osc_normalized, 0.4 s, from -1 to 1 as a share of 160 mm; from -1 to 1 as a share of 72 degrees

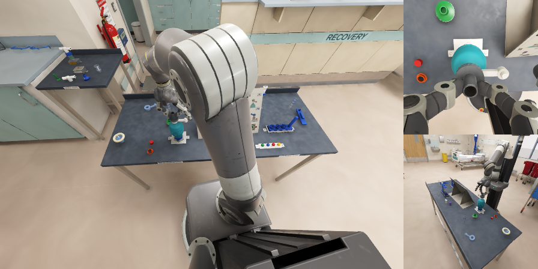R 537 188 243, 1 -4 -100, -21 -98 3, 15, tips 0 -21 175, 30 97 176, 0 17 177, -30 94 176. Base. Camera 10 142 781, 55 -12 -82, -21 -98 0

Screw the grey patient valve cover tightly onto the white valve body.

[0.004, 0.007, -0.006, 0.001, 0.002, -0.567, 0.99, 0.000, 0.000, 0.000, 0.000, 0.000, 0.000, 0.000, 0.000, 0.000, 0.000, 0.000, 0.000, 0.000, 0.000, 0.000]
